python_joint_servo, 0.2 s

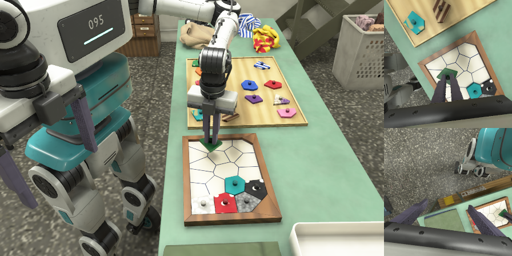R joints 114 75 -84 130 -65 108 -120, 300 -300 310, 0 0 -100, 0 100 0, 128. L joints 75 34 -87 111 76 -90 -5, 395 115 88, -1 1 -100, 99 15 -1, 13. Torso joints 401. Base. Camera 662 -503 687, -36 68 -64, 89 46 -2
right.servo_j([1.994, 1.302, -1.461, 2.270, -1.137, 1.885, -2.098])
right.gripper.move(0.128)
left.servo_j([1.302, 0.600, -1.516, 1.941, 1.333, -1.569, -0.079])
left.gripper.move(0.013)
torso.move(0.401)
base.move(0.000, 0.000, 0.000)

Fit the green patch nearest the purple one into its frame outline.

right.servo_j([1.993, 1.304, -1.461, 2.270, -1.136, 1.884, -2.099])
left.servo_j([1.316, 0.414, -1.525, 1.807, 1.333, -1.567, -0.264])
left.gripper.move(0.000)
